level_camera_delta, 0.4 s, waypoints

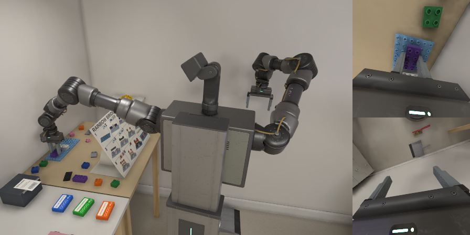R 488 585 1316, 0 100 0, -95 0 30, 110. L -668 804 1153, 0 100 0, -99 0 15, 30. Base. Camera 833, 1 45 89, 100 -1 0

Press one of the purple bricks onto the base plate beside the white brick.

R500500501 L498500500500500500470 B500500500
